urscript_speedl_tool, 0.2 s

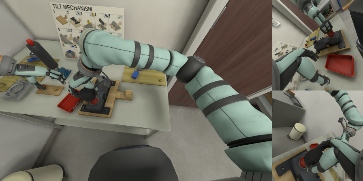R -180 312 179, -1 100 0, -98 -1 -19, 54, tips 13 5 105, 20 72 105, 5 72 106. L -349 330 231, 0 100 0, -88 0 -48, 65, tips 13 -1 105, 20 -78 106, 5 -78 105. Base. Head -6 42. Camera 440, 3 85 53, 100 -3 0

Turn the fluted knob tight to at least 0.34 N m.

speedl(in_tool([-0.001, 0.001, 0.002, 0.00, 0.00, 0.68]), a=5) # right
rq_move(110) # right
set_thumb([0.000, 0.008, 0.000]) # right
set_index([0.000, -0.013, 0.000]) # right
set_middle([0.000, -0.006, 0.000]) # right
speedl(in_tool([0.000, 0.000, 0.000, 0.00, 0.00, 0.00]), a=5) # left
rq_move(49) # left
set_thumb([0.000, 0.000, 0.000]) # left
set_index([0.000, 0.000, 0.000]) # left
set_middle([0.000, 0.000, 0.000]) # left
set_base([0.000, 0.000, 0.00])
set_head([0.00, 0.00])
